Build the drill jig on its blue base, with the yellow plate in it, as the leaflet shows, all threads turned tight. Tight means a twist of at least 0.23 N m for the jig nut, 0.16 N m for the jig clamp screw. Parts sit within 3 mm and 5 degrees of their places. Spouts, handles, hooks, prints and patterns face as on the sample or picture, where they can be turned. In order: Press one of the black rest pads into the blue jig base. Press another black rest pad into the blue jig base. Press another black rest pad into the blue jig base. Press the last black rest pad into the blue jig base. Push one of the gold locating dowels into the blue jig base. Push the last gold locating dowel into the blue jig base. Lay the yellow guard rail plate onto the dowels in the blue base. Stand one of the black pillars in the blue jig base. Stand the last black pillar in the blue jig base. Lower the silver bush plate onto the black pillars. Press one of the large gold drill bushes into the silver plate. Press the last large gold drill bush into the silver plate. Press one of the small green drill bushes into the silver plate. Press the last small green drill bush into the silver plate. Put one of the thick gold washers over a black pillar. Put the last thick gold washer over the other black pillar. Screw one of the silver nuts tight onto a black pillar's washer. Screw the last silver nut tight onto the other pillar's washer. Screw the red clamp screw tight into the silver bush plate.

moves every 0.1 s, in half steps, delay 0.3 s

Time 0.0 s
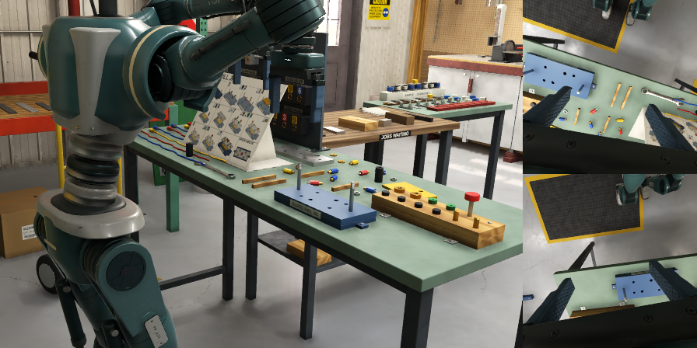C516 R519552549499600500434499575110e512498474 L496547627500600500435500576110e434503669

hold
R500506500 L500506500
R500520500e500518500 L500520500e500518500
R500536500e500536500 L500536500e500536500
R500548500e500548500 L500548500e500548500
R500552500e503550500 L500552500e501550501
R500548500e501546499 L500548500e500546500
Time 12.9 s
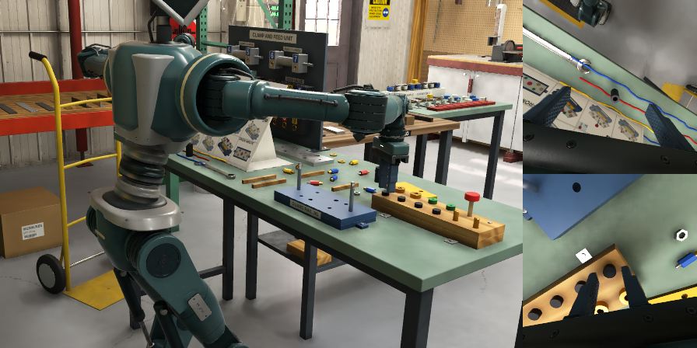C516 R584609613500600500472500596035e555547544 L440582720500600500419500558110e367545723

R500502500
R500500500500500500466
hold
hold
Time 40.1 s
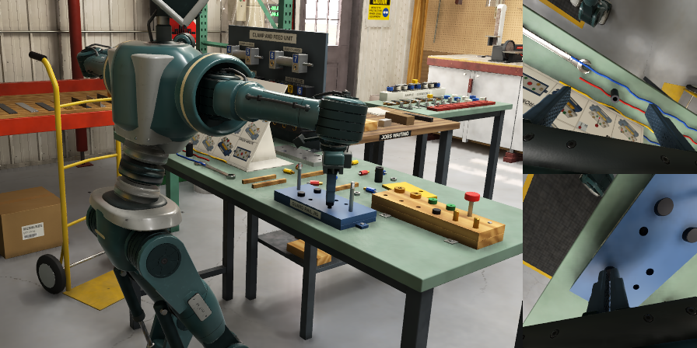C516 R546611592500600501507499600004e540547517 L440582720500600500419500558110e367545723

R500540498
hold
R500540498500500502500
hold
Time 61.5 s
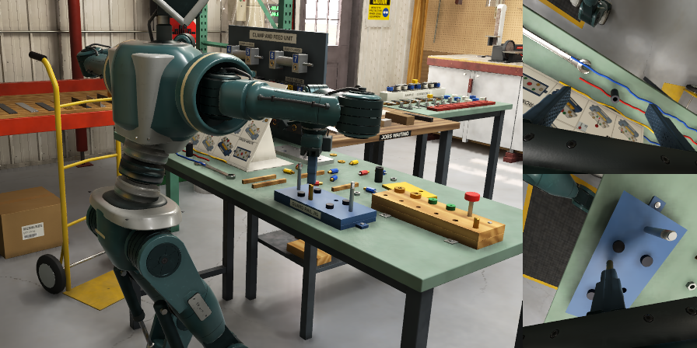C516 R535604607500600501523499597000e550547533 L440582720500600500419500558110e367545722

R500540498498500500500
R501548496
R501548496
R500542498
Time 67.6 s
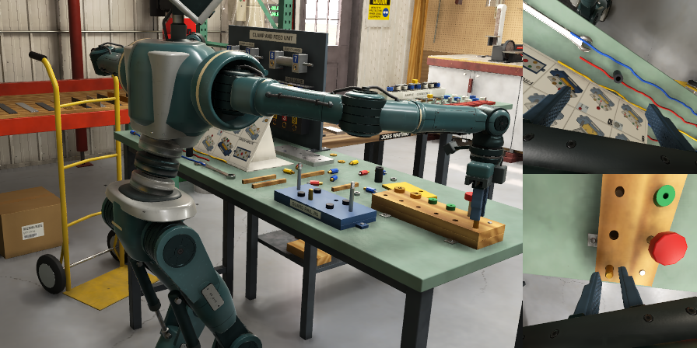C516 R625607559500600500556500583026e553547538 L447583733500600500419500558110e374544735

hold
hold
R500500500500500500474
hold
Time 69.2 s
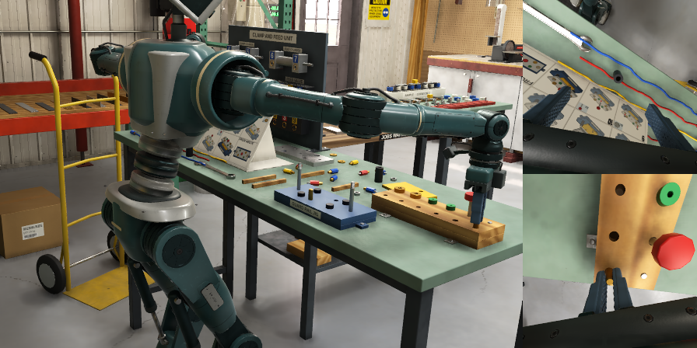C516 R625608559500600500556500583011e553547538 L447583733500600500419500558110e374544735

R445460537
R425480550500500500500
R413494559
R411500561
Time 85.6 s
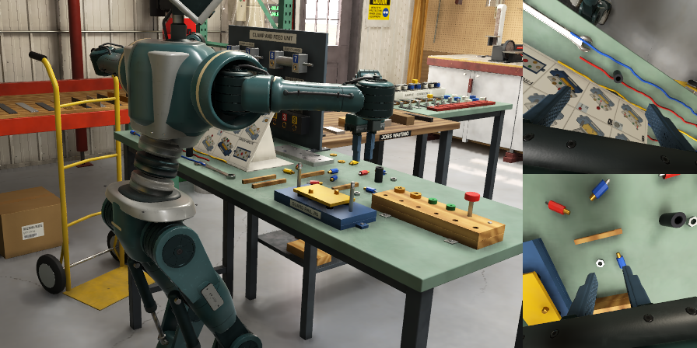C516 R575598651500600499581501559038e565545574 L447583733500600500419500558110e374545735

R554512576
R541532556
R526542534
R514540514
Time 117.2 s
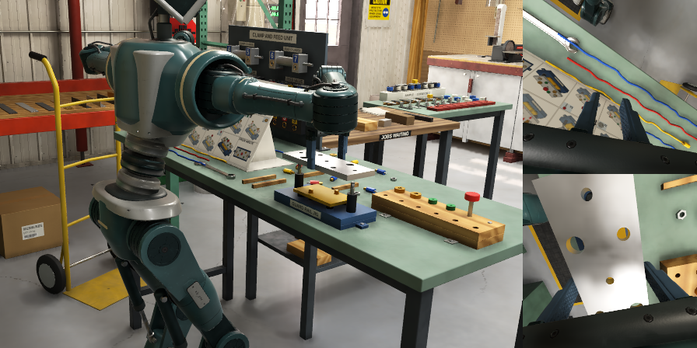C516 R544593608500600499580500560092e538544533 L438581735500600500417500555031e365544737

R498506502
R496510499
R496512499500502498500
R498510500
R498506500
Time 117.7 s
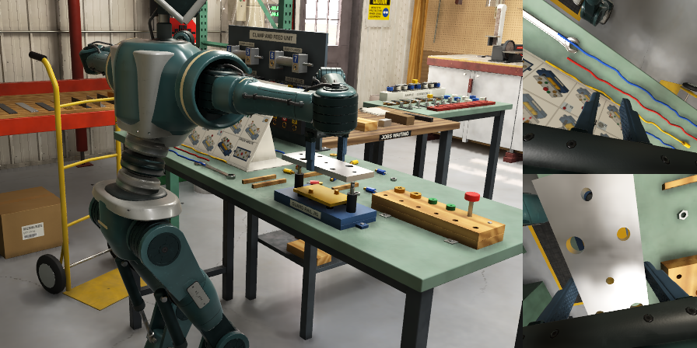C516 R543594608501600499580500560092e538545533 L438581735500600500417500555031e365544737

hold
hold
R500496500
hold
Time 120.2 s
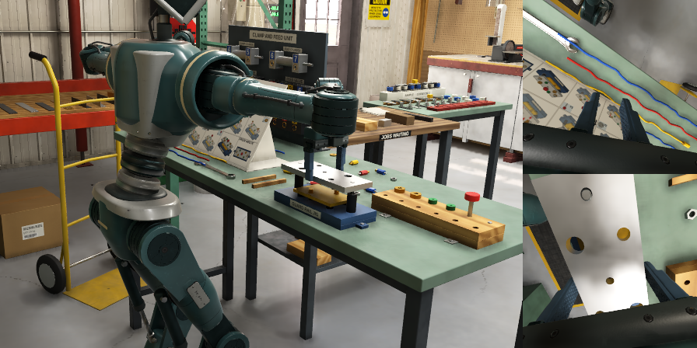C516 R543600608501600500581499559092e538546533 L438581735500600500417500555031e365544737

hold
hold
R500500500
R500504500
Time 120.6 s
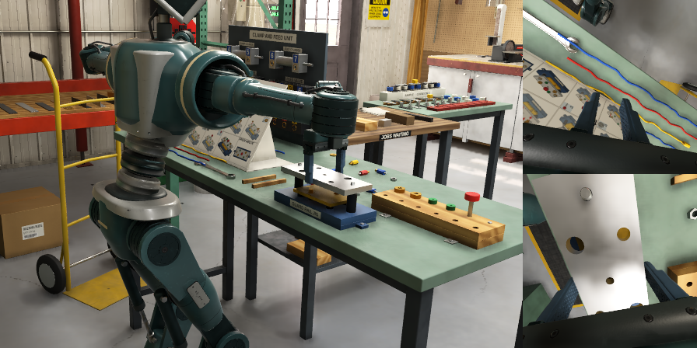C516 R543602608501600500581499559092e538546533 L438581735500600500417500555031e365544737

R500508500
R500506500
R500502500
hold
hold
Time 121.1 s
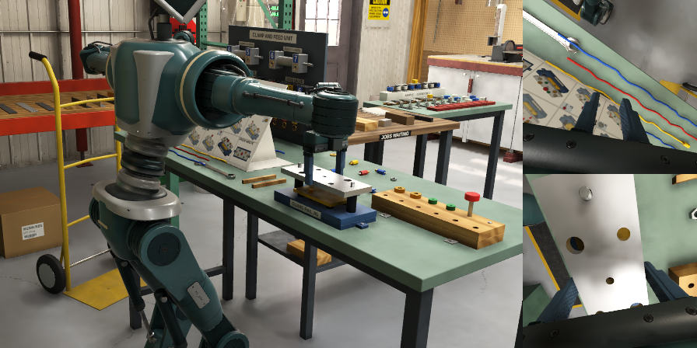C516 R543603608501600500581499559092e538547533 L438581735500600500417500555031e365544737

R498504500500500500514
hold
hold
hold
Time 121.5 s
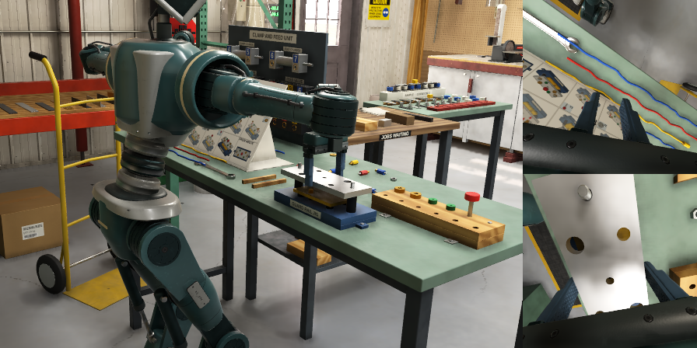C516 R543604608501600499581499559092e538547533 L438581735500600500417500555031e365544737

R500494500 L505500495498498500519
R500486500 L512500487496496497500
R502468500500498500500 L524502471493490495500
R506448501 L541504451489484492500
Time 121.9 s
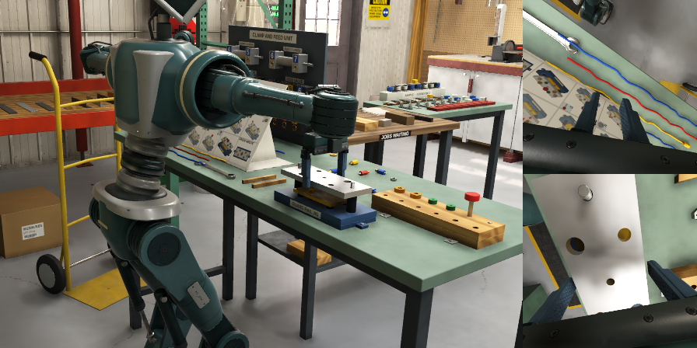C516 R543604608501600499581499559106e538547533 L438581735500600500417500555031e365544737

R523440507500492500500 L558504433483478490500
R552446515500480502500 L569506421479474489500
R578464521500470502460 L576506415477472489500
R590490522498466502460e527496536 L576506414475470489500
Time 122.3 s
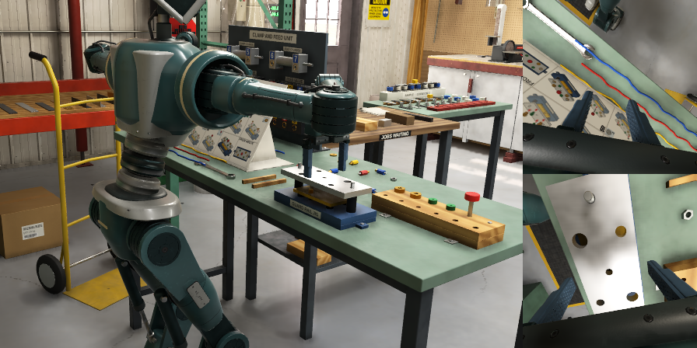C516 R544596608502600500580499560106e538546533 L444582727504600494412507548050e368543739

R596508523498464500460e527498538 L577504412475470491500
R595514525500464500460e527500542 L577504412473472490500
R595516525500464500460 L577504412473472492500e578490523
R596514523500464498465 L574504413473472492500
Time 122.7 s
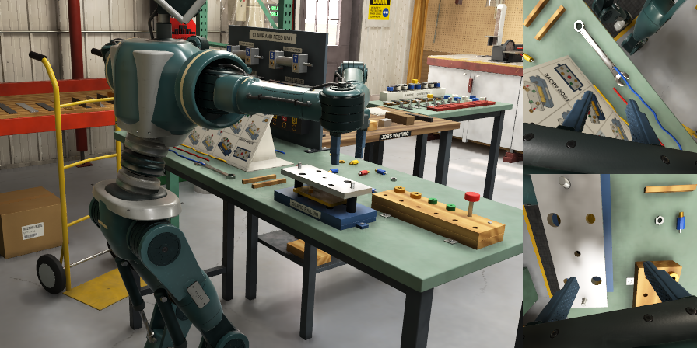C516 R560590612500600499565500576091e543545539 L459583710514597480406520526050e380541746

R596516523500464498500 L577502412471472492500
R596522523498464500500 L577504412471474494500
R582532521498468500500 L576504414470474496500
R561548514500476500500 L578504414468474498500e595510499
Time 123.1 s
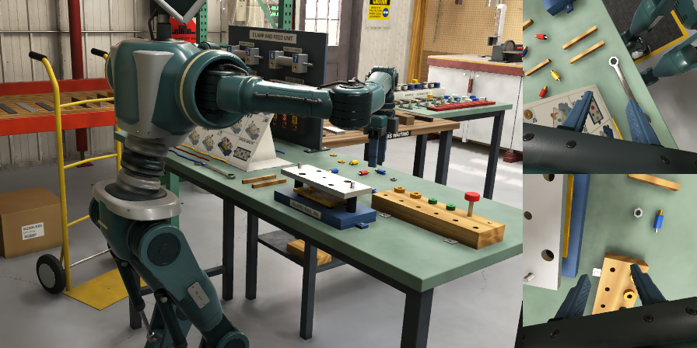C516 R580593618500600500544500590055e548545548 L475584691525591466404527503050e396539751

R535550507500486498500 L578502414468476498500e594508493
R516540502500494498500 L576502414468476498500
R504526501 L576502414468476498500
L576500414468478500500
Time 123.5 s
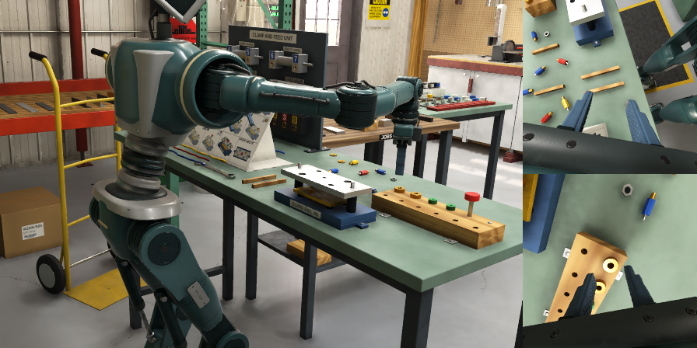C516 R595600621499600499525501597042e552547559 L491584673533581452406526479050e416541752

L576502414468478500500
L576502414466480501500
L576502415466480501500
L576502417465482503500e571552453
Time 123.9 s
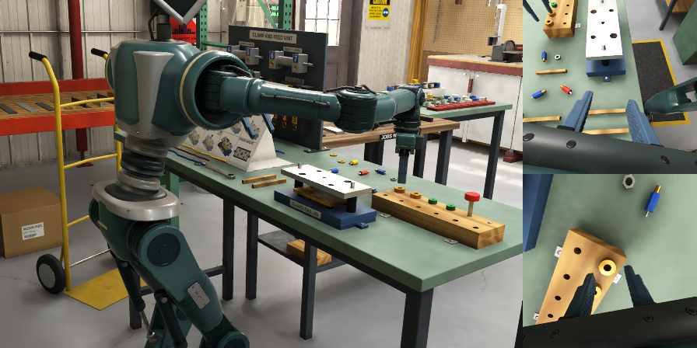C516 R596605622500600500523500597042e553549560 L506585655541569441411519459050e435545748

L569512425469484502500e561556450
L553532441480490501500
L533544462490494501500
L519538480
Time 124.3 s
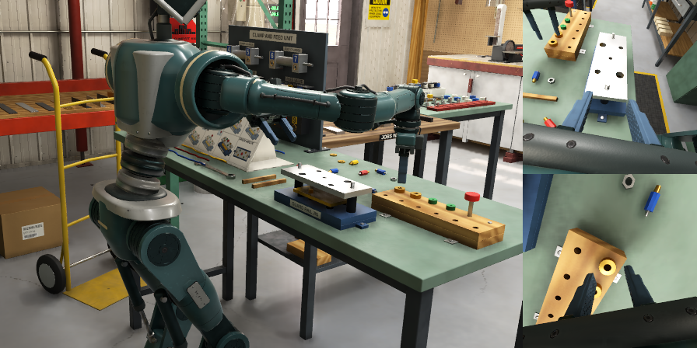C516 R596604622500600500523500597042e553549560 L521585637548555431417504445050e452555739

L509524491
L504510499
hold
hold
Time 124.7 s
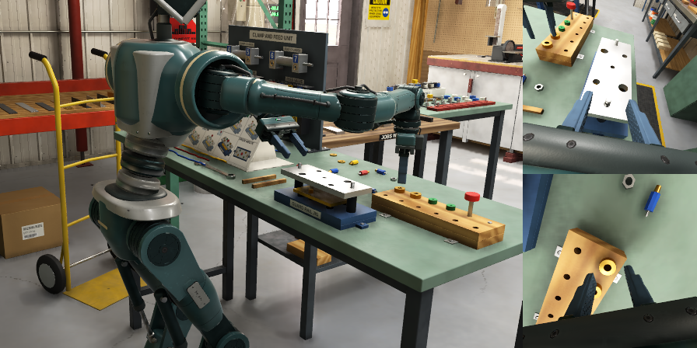C516 R596605622500600500523500597042e553549560 L527592629550550430419499442050e459565732

L500500500
R500502500 L500502500
R498508500 L500510498
R496516497 L500520498
R494526497 L500526498
R496532497 L500528498
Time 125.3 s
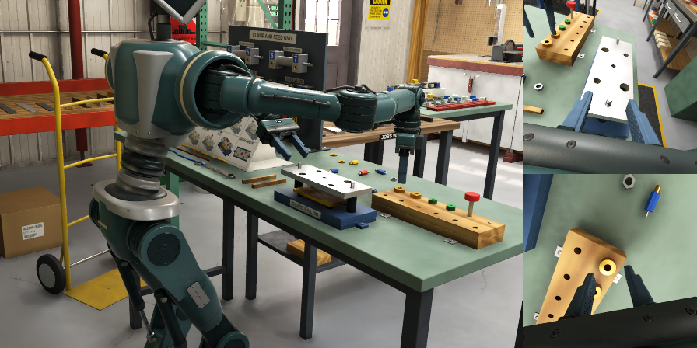C516 R596605622500600500523500597042e553549560 L528593629551550430419500441050e459566731

R498528500 L500524498
R498518500 L500518500
R500508500
L500518502
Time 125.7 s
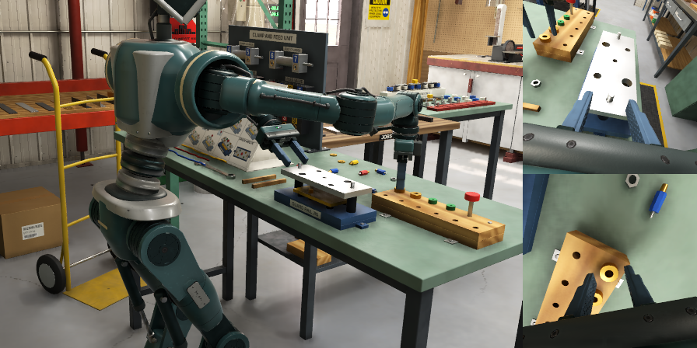C516 R595609621500600500523500597042e552551560 L528598629551550430419500441050e459569730

hold
R500500500500500500460
R502500500500500500460
R502500500500500500463
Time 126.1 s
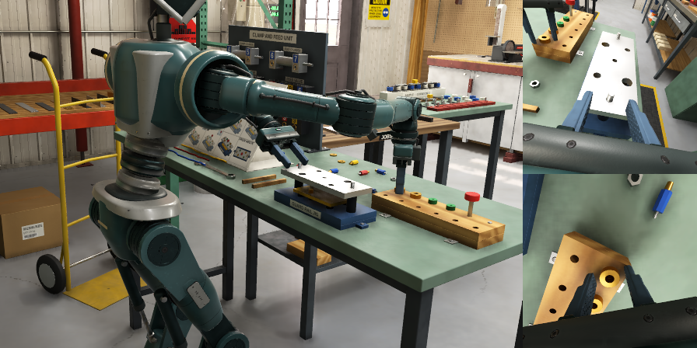C516 R595612621500600500523500597042e552552560 L528598629551548429419500442050e458571730

hold
hold
hold
hold
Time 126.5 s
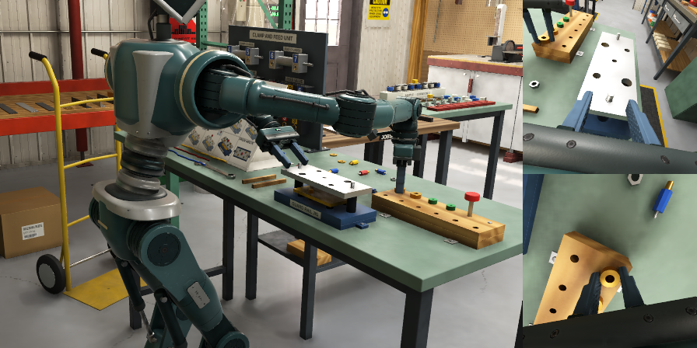C516 R595612621501600500523500597027e552552560 L528598628551548429419500442050e458571730

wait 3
R502492502
R502480502
R502466502
R496456499
R478446497
R454442496
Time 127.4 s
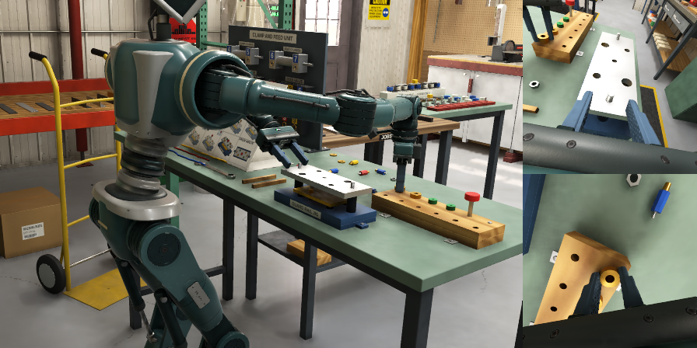C516 R595610621500600499523500597027e552551560 L528598628551548429419500442050e458571730

R428452496
R408464494
R400474490
R398476490
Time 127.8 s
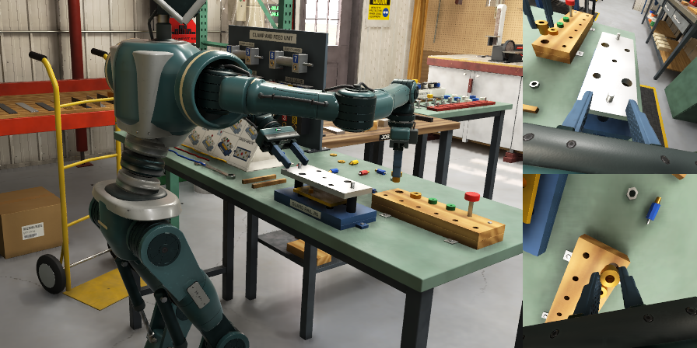C516 R590599621501600500523500597027e552548556 L528598628551548429419500442050e458571730

R396478492e485488466
R396478492e486486472
R396478492
R396478492
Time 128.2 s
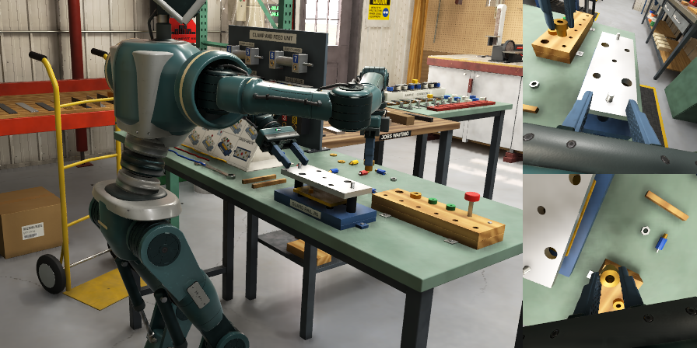C516 R570593619501600499523500597027e548546548 L528598628551548429419500442050e458571730

R396482492502500502500
R398488492
R416508493
R440530496
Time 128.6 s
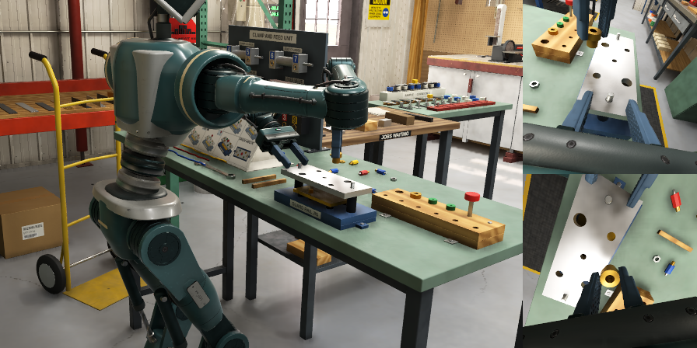C516 R548588617501600499523501597027e545544543 L528598628551548429419500442050e458571730

R468538498
R488530498
R500516500
hold
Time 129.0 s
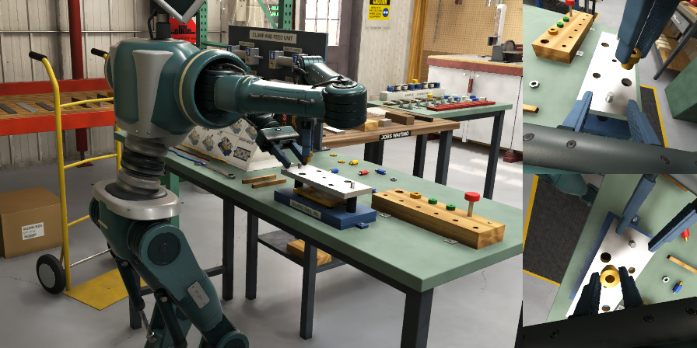C516 R531589615501600499523500597027e545544542 L528598629551548429419500442050e458571730

hold
hold
R502508498
R503516496502500502500
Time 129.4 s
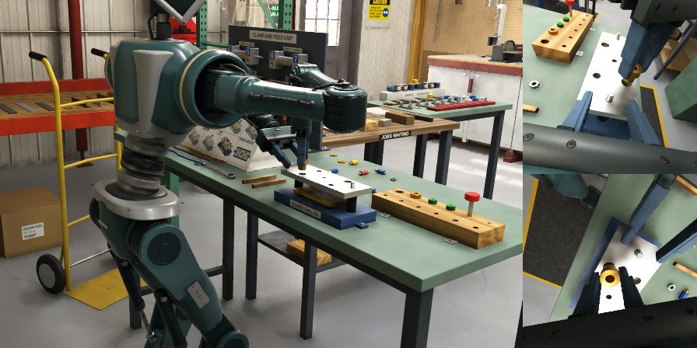C516 R529593615501600499523500597027e545545542 L528598629551548429419500442050e458571730

R503520496
R502518498
R502516500
R502516500
hold
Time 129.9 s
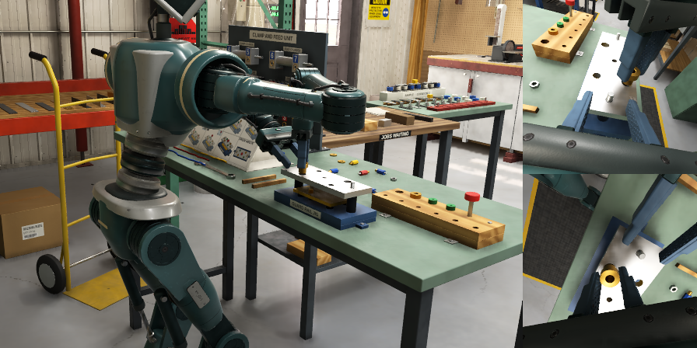C516 R529596614500600500523500597027e544546541 L528598628551548429419500442050e458571730

R502512500
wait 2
R502512500500500500510
R502512500500500500507
hold
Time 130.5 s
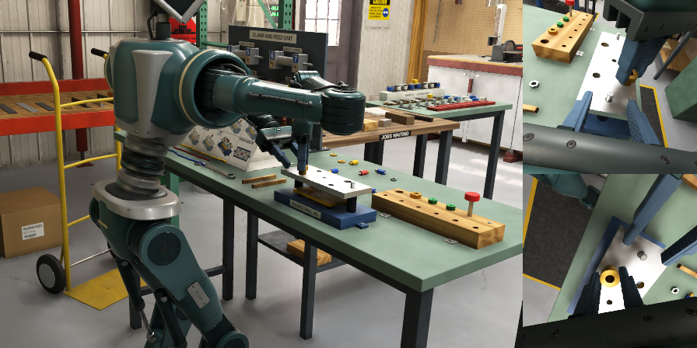C516 R529597614500600500523500597027e544547540 L528598628551548429419500442050e458571730

R500500500
R500494500
R502486500
R502478500
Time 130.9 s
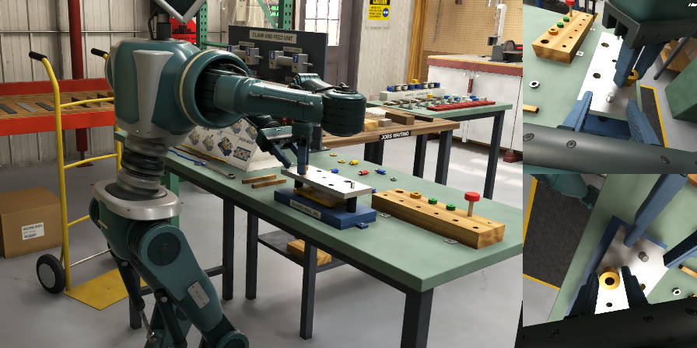C516 R530599614500600500523500597034e544547540 L528598628551548429419500442050e458571730

R502476500
R502482500
R502492500
hold
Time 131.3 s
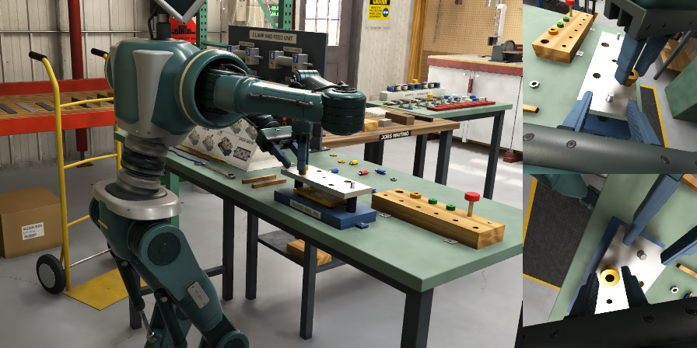C516 R529596614500600500523500597034e544546540 L528598629551548429419500442050e458571730

hold
R502502500500500502479
hold
hold
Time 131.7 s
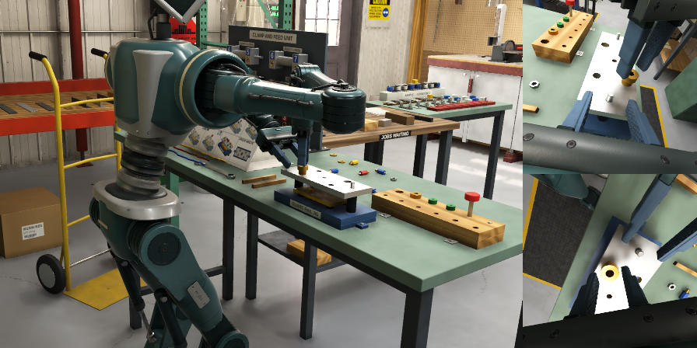C516 R530593614500600500523500597034e544546541 L528598628551548429419500442050e458571730

hold
hold
hold
hold
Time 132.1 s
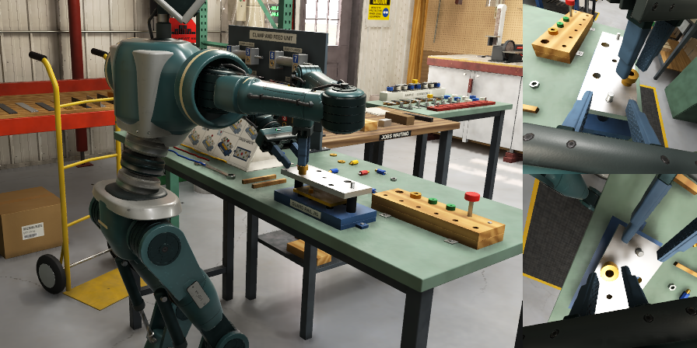C516 R530594614499600500523500597032e544546541 L528598628551548429419500442050e458571730

hold
R500504500
R500510500
R502518500
R502526500
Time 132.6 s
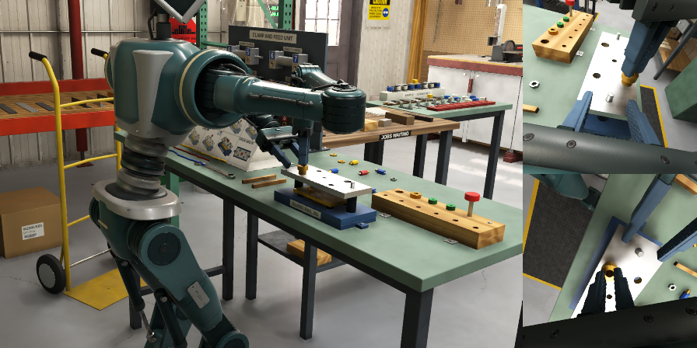C516 R530594614499600500523500597013e544546540 L528598629551548429419500442050e458571730

R502536498
R502544498
R502546498e500504502 L502518502503500505500
R502542500e500504500 Le504496501
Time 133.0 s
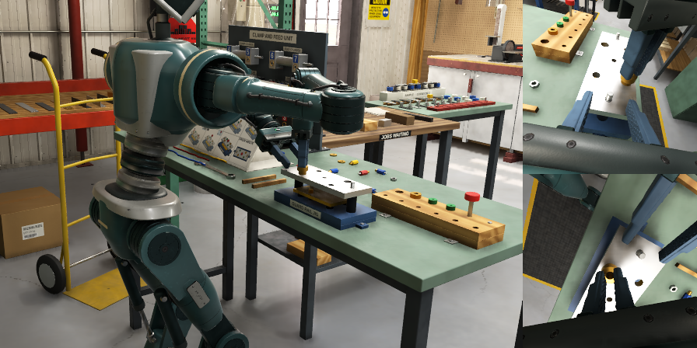C516 R529596614500600500523500597013e544546540 L527598629551548429419501442050e458571730

R504540501
hold
hold
R504530501
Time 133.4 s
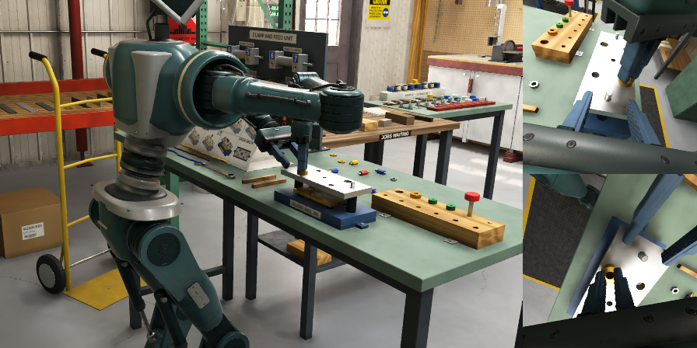C516 R529598614501600501523499597013e543546540 L527598628552548429419502442050e458571730

R504514501
R506486501
R512456500
R538434499
R567436497500500500529
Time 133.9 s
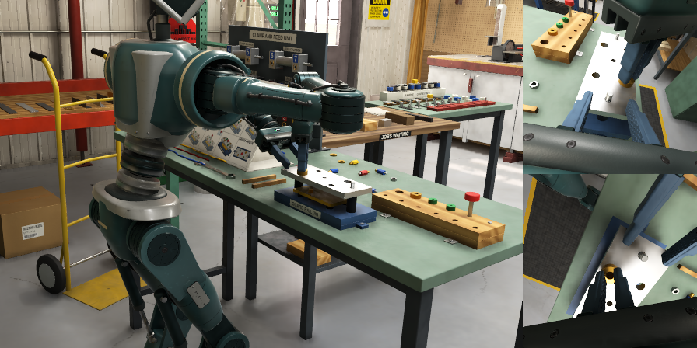C516 R529598614500600500523500597013e543546540 L528598628551548429419501442050e458570730

R596464495
R608496493498500500500
R614516491498500498500
R614522493
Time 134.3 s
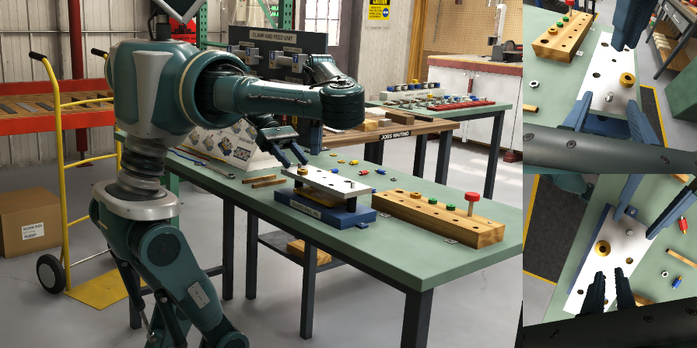C516 R539586614499600500523500597020e543544540 L528598629551548429419500442050e458570731

R614522493
R616522494498500498500
R614522493e518500529
R612524493
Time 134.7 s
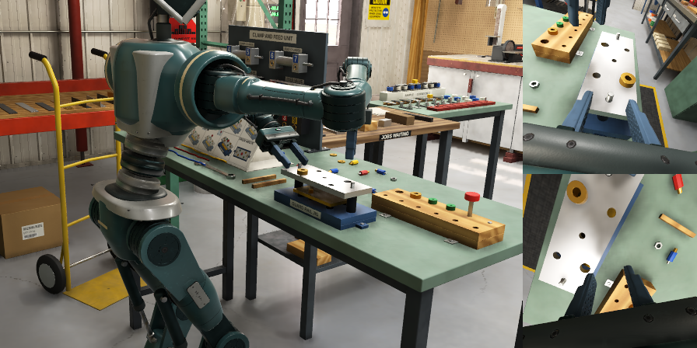C516 R562588613499600500523500597042e544544540 L528598629551548429419500442050e458570730

R614526493
R610532495
R589544496498500498500
R563554496
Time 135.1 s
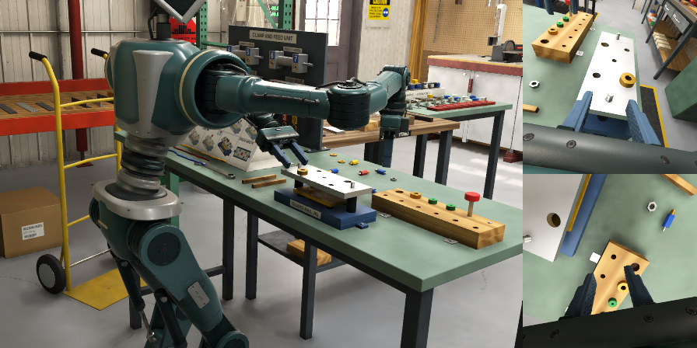C516 R586592611500600500523500597042e547545546 L528598629551548429419500442050e458570730

R536550499
R514538500
R504520501
hold
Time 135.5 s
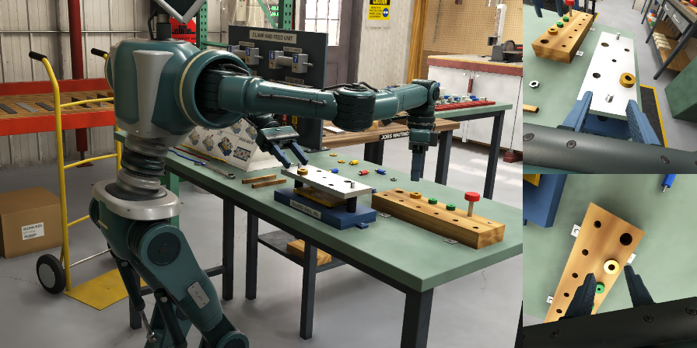C516 R602601610500600499523501597042e551548555 L528598629551548429419500442050e458570730

hold
hold
R500510500
R500520500
R500530500
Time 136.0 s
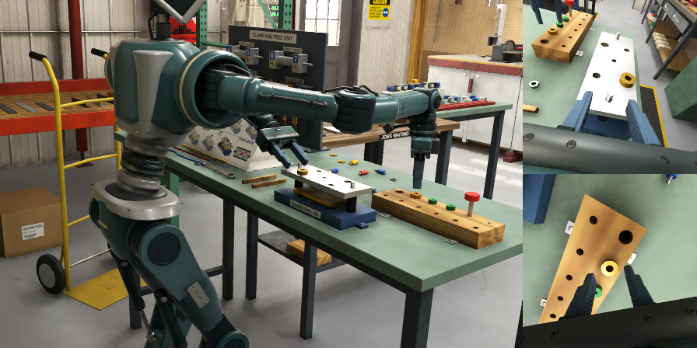C516 R603604611501600499523500597042e551549556 L528598628551548429419500442050e458570730

R502534500
R502530500
R502520500500498500500
hold
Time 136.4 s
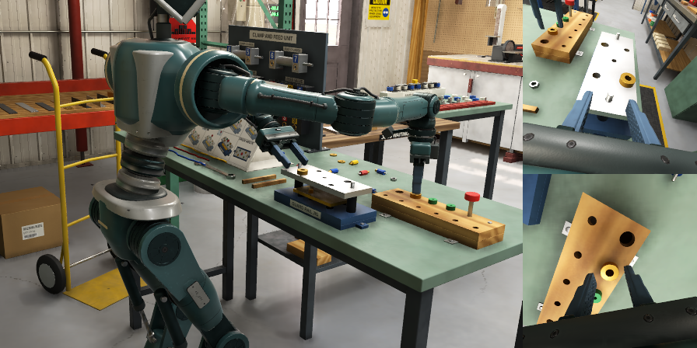C516 R603608611501600499524500597042e551550556 L528598628551548429419500442050e458570730

hold
hold
R500502500500500500460
R500502500500500500460
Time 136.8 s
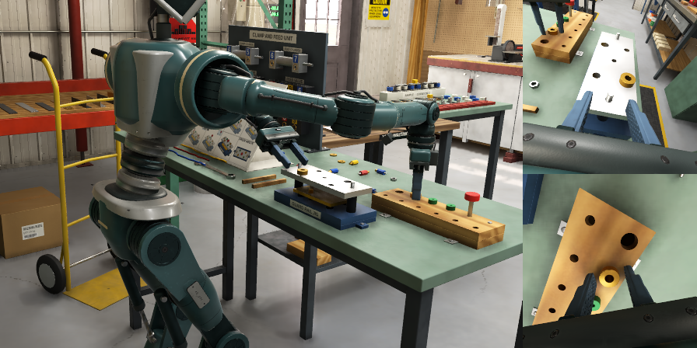C516 R603612611501600499523500597042e551552556 L528598628551548429419500442050e458570730

R502502500500500500463
hold
hold
hold
hold
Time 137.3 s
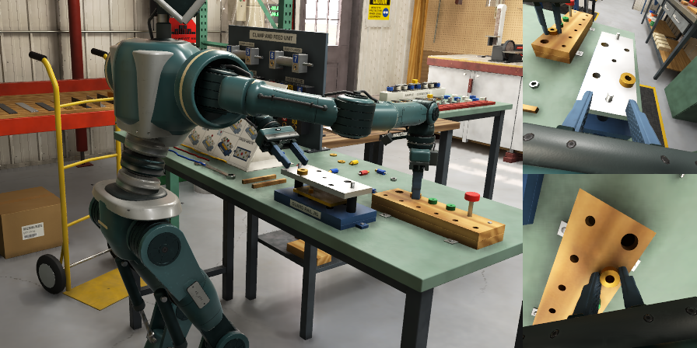C516 R603612611501600499523500597027e551552556 L528598628551548429419500442050e458570730

hold
R500490500
R500478500
R500462500
R496452499
R474442496
R449440491
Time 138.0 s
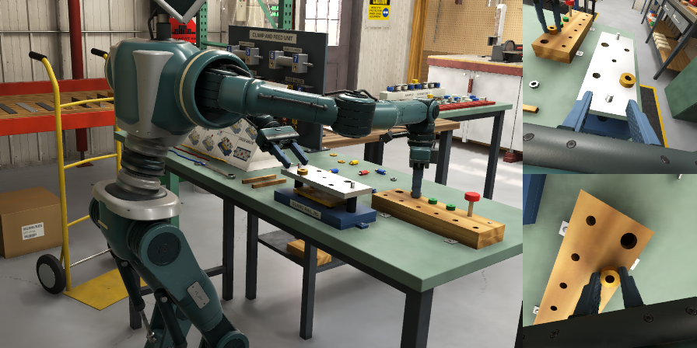C516 R603610611501600499523500597027e551551556 L528598628551548429419500442050e458570730

R424446484
R408458479500502502500
R398466478
R396468478
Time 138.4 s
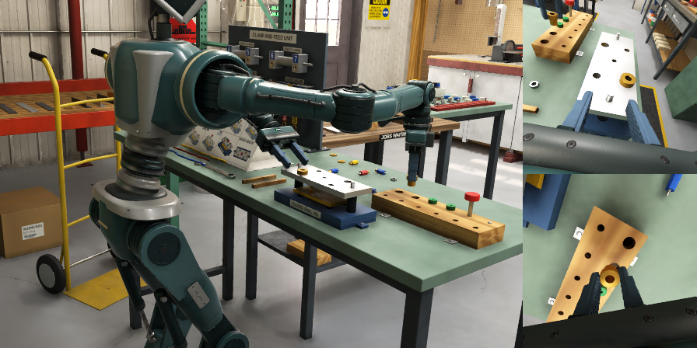C516 R598598610501600499522500597027e550547552 L528598629551548429419500442050e458570730

R396470478502500502500
R398474478
R412498482
R433522487
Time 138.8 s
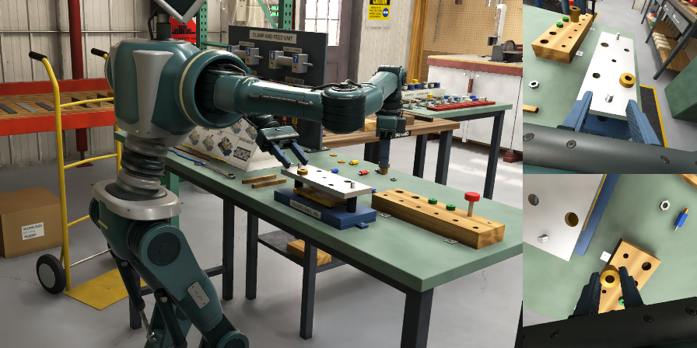C516 R577590605501600499523501597027e543545539 L528598628551548429419500442050e458570730

R463534491
R488530496
R500518500
hold
